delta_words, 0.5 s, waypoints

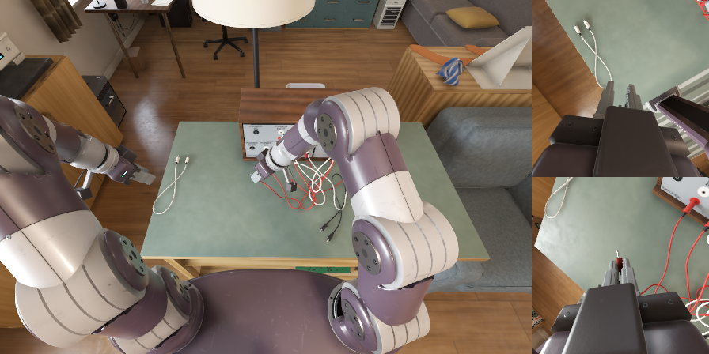R -26 649 436, -44 89 15, 68 22 70, 10. L -336 553 376, 25 92 29, 76 0 -65, 24. Base. Head 0 55. Camera 788, 0 83 56, 100 0 0

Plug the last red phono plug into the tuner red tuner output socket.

R right 55 up 22 away 54 tipnear 3 cw 30 tipleft 5 close 10 L right 0 B500500500
